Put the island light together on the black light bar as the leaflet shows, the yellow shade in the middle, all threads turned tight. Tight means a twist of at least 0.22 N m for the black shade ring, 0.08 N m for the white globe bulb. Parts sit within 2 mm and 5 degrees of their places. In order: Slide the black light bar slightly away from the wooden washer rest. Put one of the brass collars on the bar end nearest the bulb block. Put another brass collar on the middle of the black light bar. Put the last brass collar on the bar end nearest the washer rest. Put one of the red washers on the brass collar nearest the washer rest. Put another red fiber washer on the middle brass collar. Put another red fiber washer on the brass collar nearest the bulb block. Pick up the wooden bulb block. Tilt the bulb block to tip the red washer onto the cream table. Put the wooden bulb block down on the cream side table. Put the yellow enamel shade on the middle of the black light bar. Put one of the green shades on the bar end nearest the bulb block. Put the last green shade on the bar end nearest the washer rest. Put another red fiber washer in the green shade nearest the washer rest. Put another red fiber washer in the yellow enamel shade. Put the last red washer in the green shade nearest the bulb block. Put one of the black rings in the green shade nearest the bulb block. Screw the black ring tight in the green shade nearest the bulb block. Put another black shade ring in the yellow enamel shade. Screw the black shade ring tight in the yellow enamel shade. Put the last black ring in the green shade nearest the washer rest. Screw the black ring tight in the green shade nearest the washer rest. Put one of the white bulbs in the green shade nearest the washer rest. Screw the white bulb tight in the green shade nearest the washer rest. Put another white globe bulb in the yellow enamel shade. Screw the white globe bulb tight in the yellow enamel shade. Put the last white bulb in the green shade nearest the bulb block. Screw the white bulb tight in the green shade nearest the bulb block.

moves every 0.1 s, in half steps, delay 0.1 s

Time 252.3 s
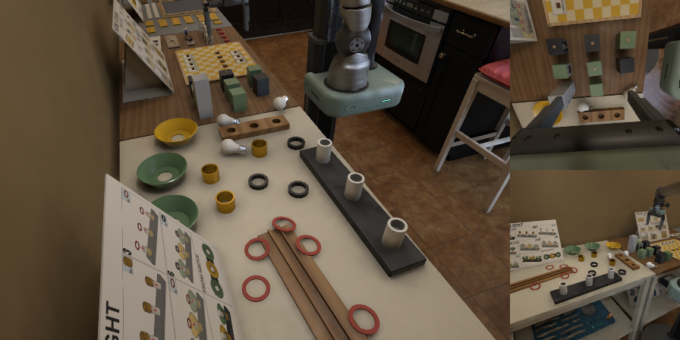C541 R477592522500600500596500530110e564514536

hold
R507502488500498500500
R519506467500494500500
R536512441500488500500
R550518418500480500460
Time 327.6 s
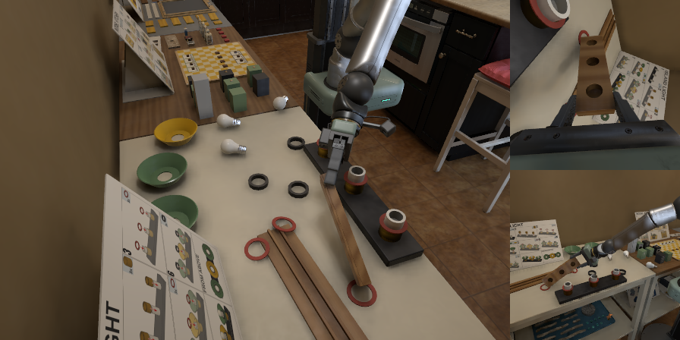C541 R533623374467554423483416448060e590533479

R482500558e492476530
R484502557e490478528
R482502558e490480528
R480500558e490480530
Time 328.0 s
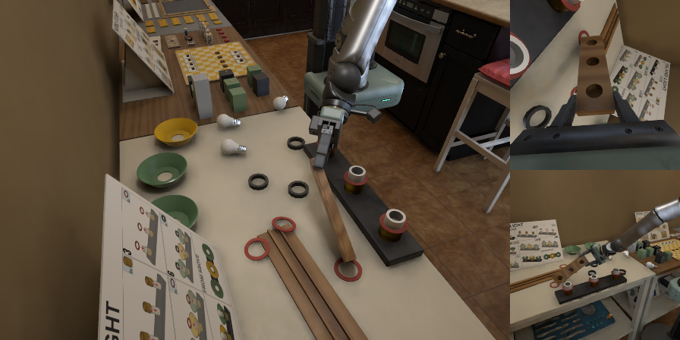C541 R530623387467554423483416448060e588528485

R482500558e488480531
R482502558e488480529
R482500558e487482531
R486488548e486480538
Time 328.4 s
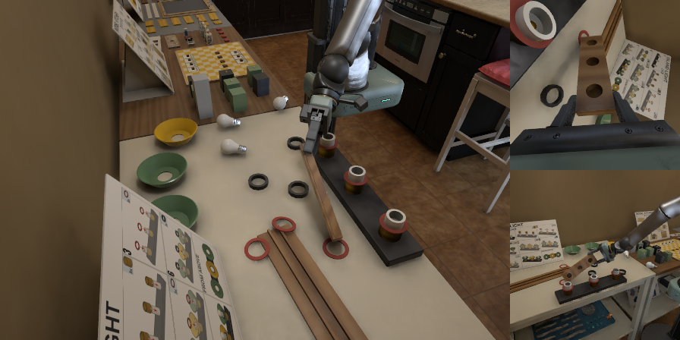C541 R526623400467554423483416448060e585524492

R490474535e488476543
R495460518e491478545
R497456505500500500500e494482542
R500470500
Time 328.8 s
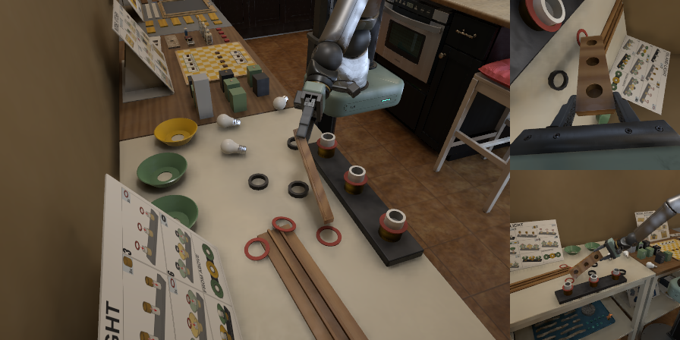C541 R524617407467556424484417447060e583519502

hold
hold
hold
R500484500
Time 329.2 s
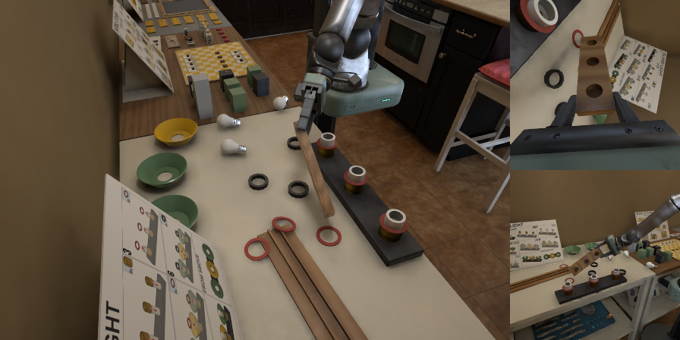C541 R524615407467556424484417447060e583518503

R500470500
R500466500
R499472498
R499482498
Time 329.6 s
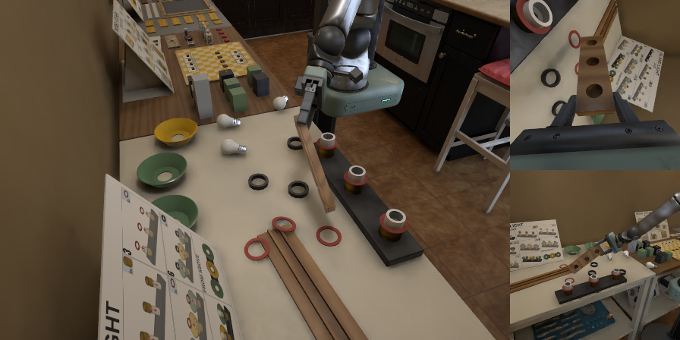C541 R524609407467556424484417446060e582516508

R500494500498500499500
hold
hold
B498500500
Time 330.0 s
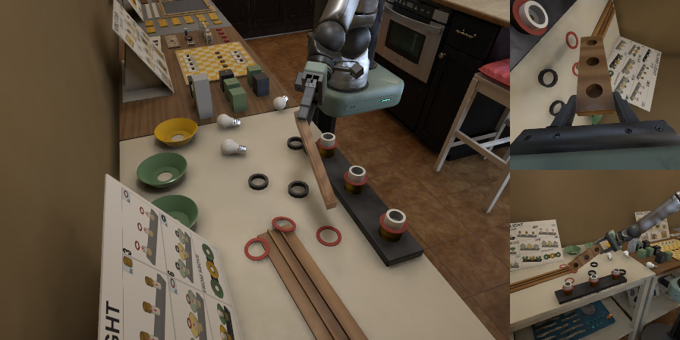C541 R524608407467555423483417447060e581516509

B491500500
B477500500
B462500500
B451500500
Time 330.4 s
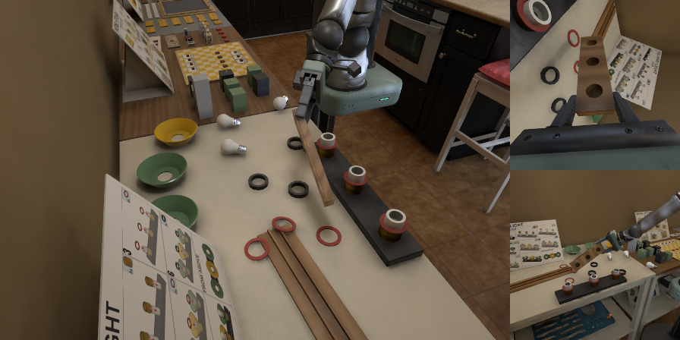C541 R522608413467556424483417447060e579516518

B447500499
B449500499
B457500500
B471500500
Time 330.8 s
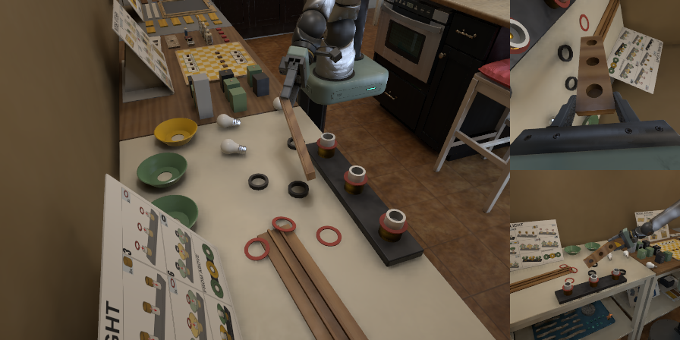C541 R515607436467555423483417447060e572516539

B488500500
hold
hold
hold
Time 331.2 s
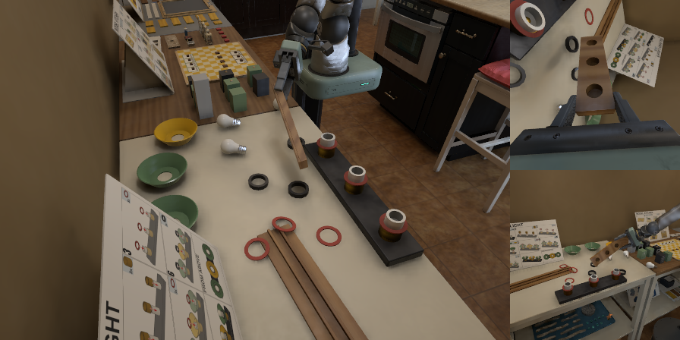C541 R513608440467555423483417447060e571516542

hold
hold
R500472500506494513500
R501448502513486528500
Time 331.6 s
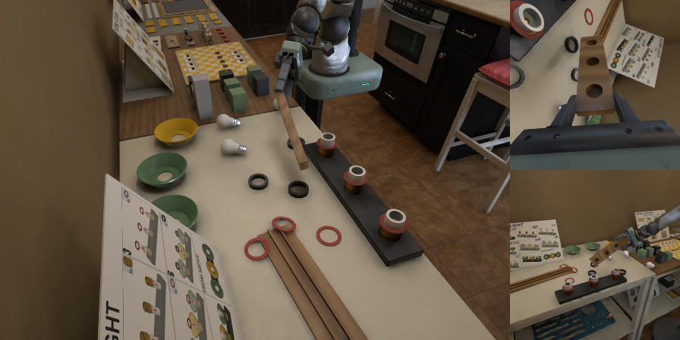C541 R513605440466556424488418445060e571516544

R506450505513484529500
R509462501512486526500
R511468501511488524500
R511468503511488524500
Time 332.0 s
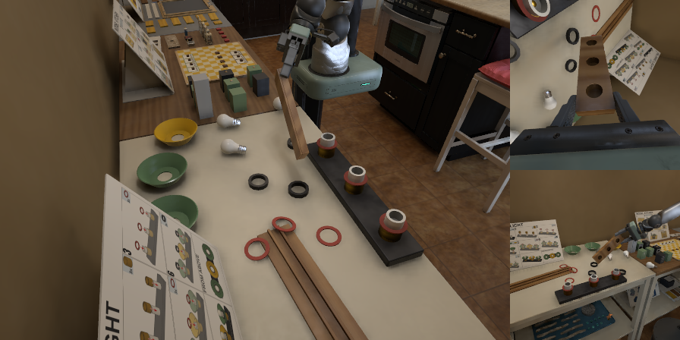C541 R515596441463557426511424436060e573514551

R511468503511488524500
R514472504513486523500
R522480504514486525500
R525484507514486525500
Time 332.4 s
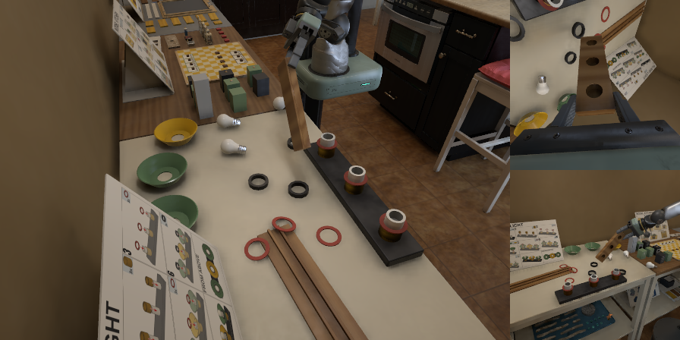C541 R518590442460557429531435430060e579513554

R531484505515486527500
R527484506514486525500
R534486508520482530500
R550488520530474543500e559508522
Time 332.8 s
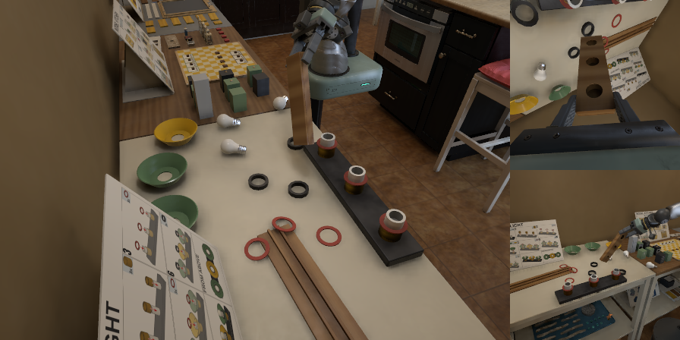C541 R525587444456558431552454428060e587514558

R563488529538466555500e570512529
R551488537543464560500
R523490547548462561500
R497490557552460559500
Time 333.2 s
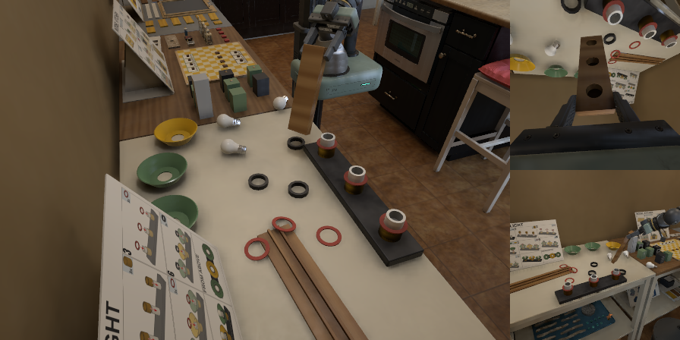C541 R535584452448559438580508440060e598515566

R478492565553460557500
R462500568554462554500
R457510565556462554500
R462524553558460553500
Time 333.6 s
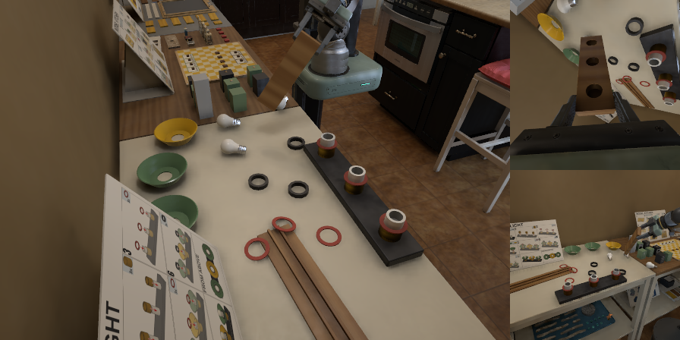C541 R528584467440559446577561481060e597515575

R469538543559460551500
R478556530563462548500
R485570519562464544500
R495576510558466539500e444488452
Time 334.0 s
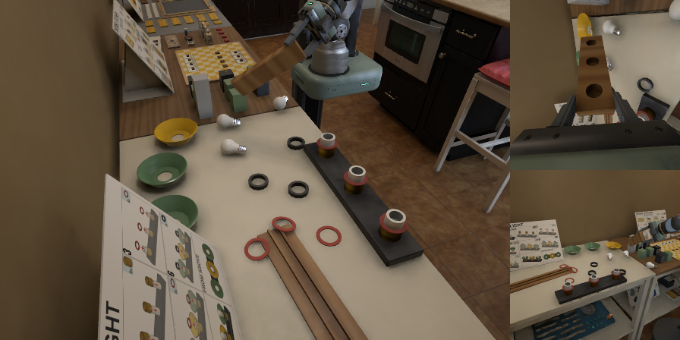C541 R523596474433559455547581536060e595515570

R498576507552470534500e394484453
R498572501549472529500
R500562500543474524500e330504450
R500558500540476521500e346520440
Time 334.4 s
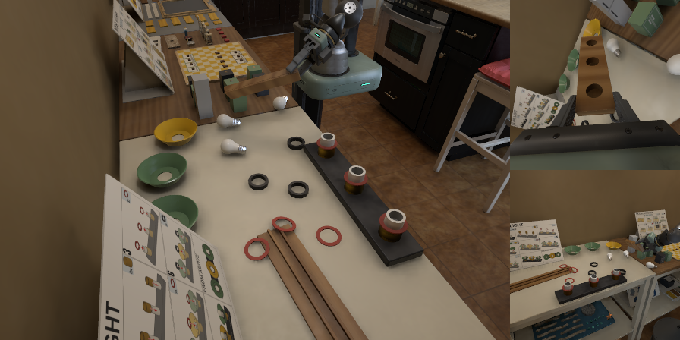C541 R523612475428558463517567572060e564513560

R498566501542476523500e368536423
R498582501552472526500e380554401
R499592502559470528500e393572389
R499596504558470526500
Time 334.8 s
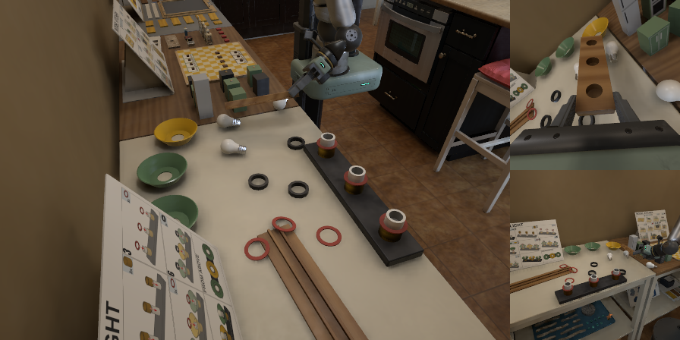C541 R522630475424557470489534593060e536524539

R499590504551474522500
R501572504541480517500
R501552502526488511500
R499532502512494505500e482534468
